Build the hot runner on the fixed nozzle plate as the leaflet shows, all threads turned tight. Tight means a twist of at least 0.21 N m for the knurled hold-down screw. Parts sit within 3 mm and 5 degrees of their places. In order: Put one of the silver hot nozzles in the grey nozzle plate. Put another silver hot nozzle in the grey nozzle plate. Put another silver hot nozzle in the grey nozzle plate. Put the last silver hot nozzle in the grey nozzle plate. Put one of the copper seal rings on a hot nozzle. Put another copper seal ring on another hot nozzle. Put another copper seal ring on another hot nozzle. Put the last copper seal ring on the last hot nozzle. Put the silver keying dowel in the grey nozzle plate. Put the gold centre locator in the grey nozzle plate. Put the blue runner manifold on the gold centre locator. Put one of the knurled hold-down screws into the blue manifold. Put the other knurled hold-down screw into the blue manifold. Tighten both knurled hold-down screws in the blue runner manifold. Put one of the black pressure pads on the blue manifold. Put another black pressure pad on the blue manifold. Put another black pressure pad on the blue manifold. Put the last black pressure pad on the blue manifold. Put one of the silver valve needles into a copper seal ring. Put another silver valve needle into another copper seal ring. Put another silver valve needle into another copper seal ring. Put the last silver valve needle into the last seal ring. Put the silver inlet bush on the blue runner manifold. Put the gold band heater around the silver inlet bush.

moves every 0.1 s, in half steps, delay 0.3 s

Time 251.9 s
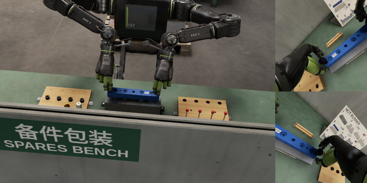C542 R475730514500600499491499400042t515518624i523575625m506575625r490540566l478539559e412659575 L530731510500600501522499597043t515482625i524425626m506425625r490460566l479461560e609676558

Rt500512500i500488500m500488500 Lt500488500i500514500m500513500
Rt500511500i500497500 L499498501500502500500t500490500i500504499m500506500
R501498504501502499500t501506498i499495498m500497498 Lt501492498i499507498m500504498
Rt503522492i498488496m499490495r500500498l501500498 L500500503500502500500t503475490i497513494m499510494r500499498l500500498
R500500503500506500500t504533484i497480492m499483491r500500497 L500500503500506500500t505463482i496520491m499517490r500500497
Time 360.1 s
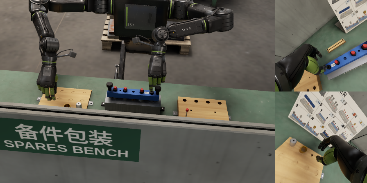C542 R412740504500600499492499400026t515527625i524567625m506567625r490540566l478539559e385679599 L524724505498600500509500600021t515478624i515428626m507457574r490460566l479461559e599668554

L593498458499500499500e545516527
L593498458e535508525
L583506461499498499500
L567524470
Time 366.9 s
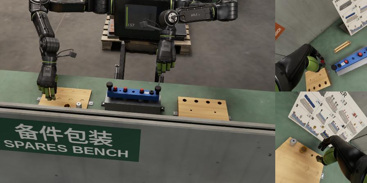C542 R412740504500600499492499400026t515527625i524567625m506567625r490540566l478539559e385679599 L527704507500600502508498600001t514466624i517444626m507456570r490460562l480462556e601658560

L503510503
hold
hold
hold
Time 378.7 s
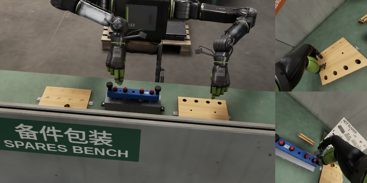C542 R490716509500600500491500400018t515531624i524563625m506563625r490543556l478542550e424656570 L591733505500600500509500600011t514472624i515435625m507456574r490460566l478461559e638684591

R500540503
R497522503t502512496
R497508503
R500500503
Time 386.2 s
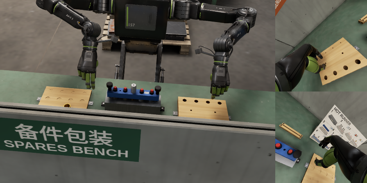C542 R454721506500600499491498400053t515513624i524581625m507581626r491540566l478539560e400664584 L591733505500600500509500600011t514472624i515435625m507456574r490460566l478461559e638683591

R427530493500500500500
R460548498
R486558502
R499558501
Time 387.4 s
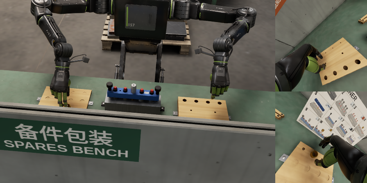C542 R426747503500600499492499400053t515513624i524581625m507581626r491540566l478539560e389679592 L590733505501600500509500600011t514472624i515435625m507456574r490460566l478461559e638684591

hold
hold
R499498501
R499500501t500505500i499495500m500495500
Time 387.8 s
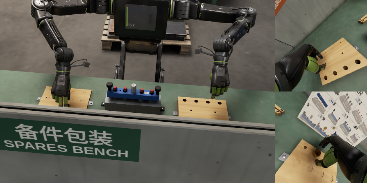C542 R426752503500600499492499400053t515513624i524581625m507581626r491540566l478539560e390681591 L590733505500600500509500600011t514472624i515435625m507456574r490460566l479461559e638684591

R499508501
R500516500t500505500i500495500m500495500
R501520501t500504500i500495500m500495500
R500520503t500504500i500495500m500495500
R500512503t500504500i500495500m500494500
Rt500504500i500495500m500494500
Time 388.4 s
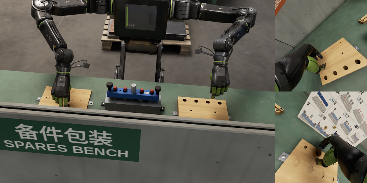C542 R426754503500600499492499400044t515517624i523576626m506576625r491540566l478539560e390682590 L590733505500600500509500600011t514472624i515435625m507456574r490460566l478461559e638684591

Rt500504500i500495500m500495500
Rt500504500i500494500m500494500
Rt500505500i500494500m500499500
Rt500501500i500499500m500499500
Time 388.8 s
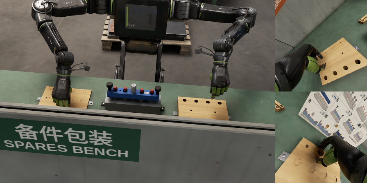C542 R426757503500600499491499400033t515522624i524570626m506569626r491540566l478539560e390683590 L590733505500600500509500600011t514472624i515435625m507456574r490460566l478461559e638684591

Rt500506499i499497499m500496498
Rt501511497i499495498m500493497r500500497l501500497
Ri499494498
Ri499493498
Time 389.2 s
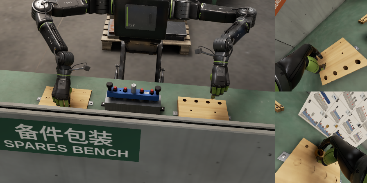C542 R426757503500600499492499400028t515524625i524567626m507567626r491540566l478539560e390683590 L590733504500600500509500600011t514472624i515435625m507456574r490460566l478461559e638684591

R499498501t501511498r499500497l501500498
Rl501500498
R500490503m499493498r500500497l500500498
R500478503t501512497r500500497l500500498
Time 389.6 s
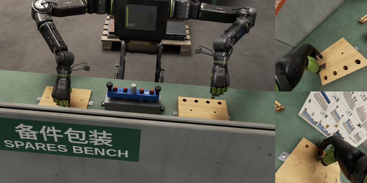C542 R426757503500600499492499400026t515525624i524566625m507566625r491540563l479539557e390683590 L590733505500600500509500600011t514472624i515435625m507456574r490460566l478461559e638684591

R501460501l500500498
R500442500t501513497r500501497l500501498e501470507
R500428500i499493498l500501498e499468511
R500424503e499472511
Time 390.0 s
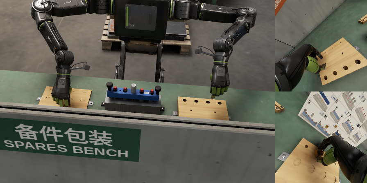C542 R426756503500600499491499400026t515525625i524566625m506566625r490540561l479540555e390683590 L590733505500600500509500600011t514472624i515435625m507456574r490460566l478461559e638684591

R500424503r500501499l500501499
R500424500t501514497l500501499
R503424500
R508422503i499492498m500493498r499501499
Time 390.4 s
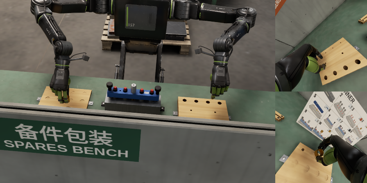C542 R426741503500600499491499400026t515525624i524566625m506565625r490541557l478541552e389677593 L590733505500600500509500600011t514472624i515435625m507456574r490460566l478461559e638684591

R531432505t500515496
R563452508r499501499e524466479
R589474510503500500500e533464468
R601488512e538472461
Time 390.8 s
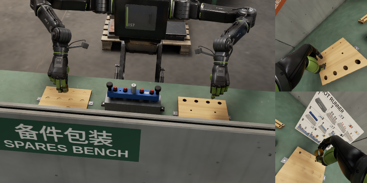C542 R427724503500600499491499400025t515525624i524566625m506565625r490542557l478541551e390672594 L590733505500600500509500600011t514472624i515435625m507456574r490460566l478461559e638684591

R605498514e542476457
R605498514e549474456
R605498514e555476454
R604498515501500499500e559478455
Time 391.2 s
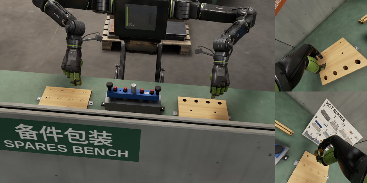C542 R444718505500600500491500400025t515526624i524566625m506565626r489543556l478542551e396665588 L590733505500600500509500600011t514472624i515435625m507456574r490460566l478461559e638683591

R604498515e565478456
R604498512e571480456
R604496512e575484458
R603498513500500497500e579486462
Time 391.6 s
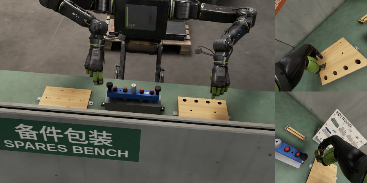C542 R468718507500600500491500400025t514526624i524566625m506565626r489543556l478542551e408659578 L591733505500600500509500600011t514472624i515435625m507456574r490460566l479461559e638684591

R591502513
R573504510
R545510508
R517512504
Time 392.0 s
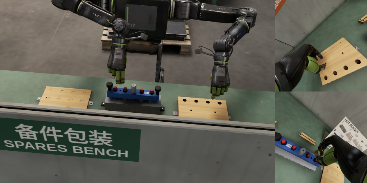C542 R491718510501600501491501400025t514526624i524566625m506565626r489543556l478542551e425655569 L591733504500600500509500600011t514472624i515435625m507456574r490460566l479461559e638684591

R501510501
R497504503
hold
hold
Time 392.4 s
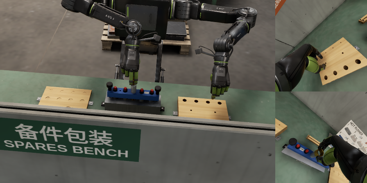C542 R502720511501600501491501400025t514526624i524566625m506565626r489543556l478542551e434656565 L591733505500600500509500600011t514472624i515435625m507456574r490460566l478461559e638683591

Rt502515496m500492497l501499501
hold
hold
Rt501515496l501499501
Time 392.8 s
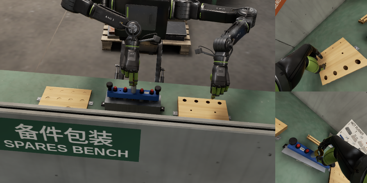C542 R502721511501600501492501400025t514526624i524566625m506565626r489543556l478542551e434656565 L591733505500600500509500600011t514472624i515435625m507456574r490460566l478461559e638683591

hold
Rl501499501
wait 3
R500504503498500504500
R500510503497500505500
R500510503
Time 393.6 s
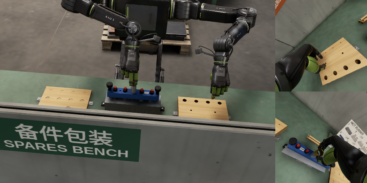C542 R502721511501600501491501400025t515526624i524566625m506565626r489543556l479540552e434656565 L591733505500600500509500600011t514472624i515435625m507456574r490460566l478461559e638683591

hold
R497502503
hold
R497502503
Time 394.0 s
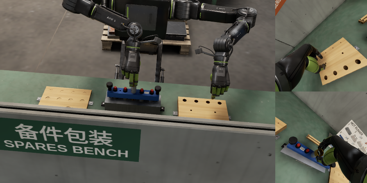C542 R503723511499600500491499400025t515526624i524566625m506565626r489543556l479540552e435657564 L591733505500600500509500600011t514472624i515435625m507456574r490460566l478461559e638683591

R500502503
R500504503
R499502501
hold
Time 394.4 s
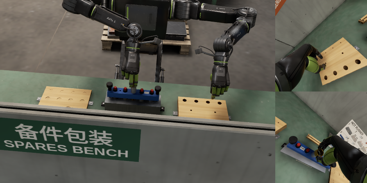C542 R502724511499600500491499400025t515526624i524566625m506565626r489543556l479540552e435657564 L591733505500600500509500600011t514472624i515435625m507456574r490460566l478461559e638683591

R497498503
hold
hold
R499510501
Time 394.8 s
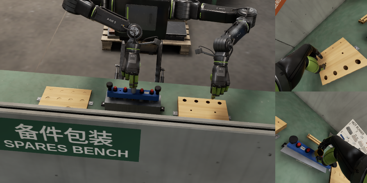C542 R502725511499600500492500400025t515525624i524566625m506565625r489543556l479540552e435657564 L591733505500600500509500600011t514472624i515435625m507456574r490460566l478461559e638683591

R499522501
R500532503e509510492
R500534503
R497526503
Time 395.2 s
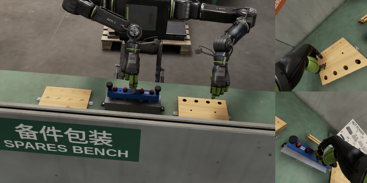C542 R502725511499600499491499400025t515525624i524566625m506565625r489543556l479540552e435658564 L591733505500600500509500600011t514472624i515435625m507456574r490460566l478461559e638683591

R497514503
hold
R499500501
hold
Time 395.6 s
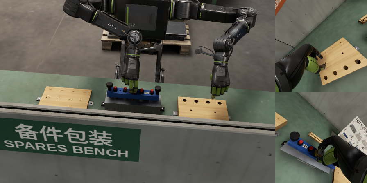C542 R502733511499600500492500400025t515526624i524566625m506565626r489543556l479540552e436661562 L591733504500600500509500600011t514472624i515435625m507456574r490460566l478461559e638683591

hold
Rt501511497i499494498m500494498l500499501
Rt500504499i500498499m500498499l500500501
Rt500499500i500501500m500501500l500501500
Rt500497500i500504500m500503500l500501500
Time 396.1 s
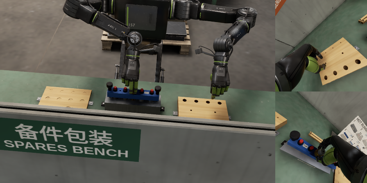C542 R502734511499600500492500400025t515525624i524566625m506565626r489543556l479540552e436661562 L591733505500600500509500600011t514472624i515435625m507456574r490460566l478461559e638683591

Rt500495500i500505500m500505500
Rt500484500i500517500m500519499r500499502l501499502
Rt500487500i500515500m500516500r500498506l501498503
Rt500491500i500511500r500499505l501499505
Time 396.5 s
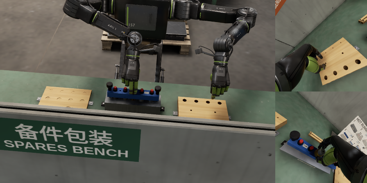C542 R502734511499600500491499400030t515523624i524568625m506567626r489543556l478540552e436661562 L591733505500600500509500600011t514472624i515435625m507456574r490460566l478461559e638683591

Rt500498500
Rr500500502l501501503
Rr500500502l501500502
hold
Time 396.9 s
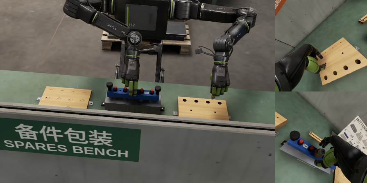C542 R502734511499600500491499400059t515510624i524583625m506584625r490541561l478538556e436661562 L591733505500600500509500600011t514472624i515435625m507456574r490460566l479461559e638683591

Rr500500502l500500501
Rr500500502
R498496504
R498484504
R499468501r500499501
R499448501
R496432504
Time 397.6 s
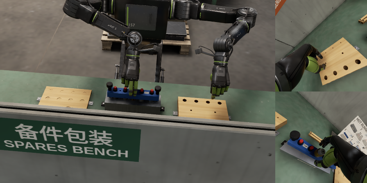C542 R502733511499600500492500400059t515510625i524584625m506584626r490541565l478539559e436661562 L591733504500600500509500600011t514472624i515435625m507456574r490460566l478461559e638683591

R481426512e484464525
R463430522e468462533
R438448539
R416468550m500499500
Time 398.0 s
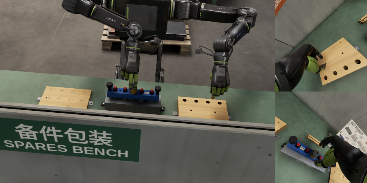C542 R502721512499600499491499400059t515510625i524584625m506584626r490540566l478539559e434657564 L591733504500600500509500600011t514472624i515435625m507456574r490460566l479461559e638683591

R407478555
R409482554e417500563
R415482551501500501500
R425482548
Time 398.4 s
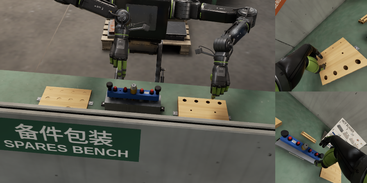C542 R487712520499600499491499400059t515510625i524584625m506584626r490540566l478539559e421651574 L591733505500600500509500600011t514472624i515435625m507456574r490460566l479461559e638683591

R443488535
R463492522
R482496510
R496498504
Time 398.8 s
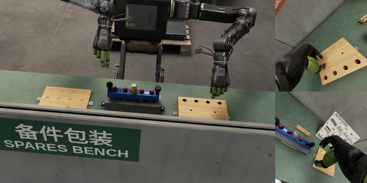C542 R471708529499600499491499400059t515510625i524584625m506583626r490540566l478539559e404653587 L591733505500600500509500600011t514472624i515435625m507456574r490460566l478461559e638684591

hold
hold
hold
hold
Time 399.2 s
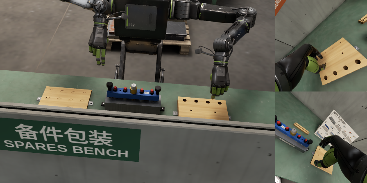C542 R467708532498600499492499400059t515510625i524584625m506583626r490540566l478539559e400654591 L591733504500600500509500600011t514472624i515435625m507456574r490460566l478461559e638684591

hold
hold
hold
hold
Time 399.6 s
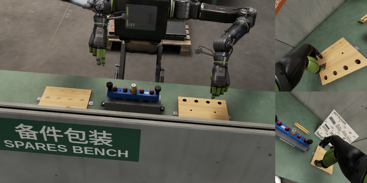C542 R467708532498600500491499400059t515510625i524584625m506583626r490540566l478539559e400654591 L591733505500600500509500600011t514472624i515435625m507456574r490460566l478461559e638684591

hold
hold
hold
hold
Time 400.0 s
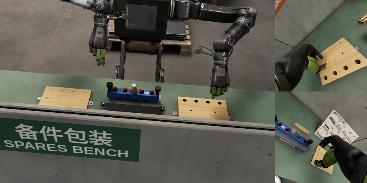C542 R467708532498600500491499400059t515510625i524584625m506583626r490540566l478539559e400654591 L591733504500600500509500600011t514472624i515435625m507456574r490460566l478461559e638683591

done
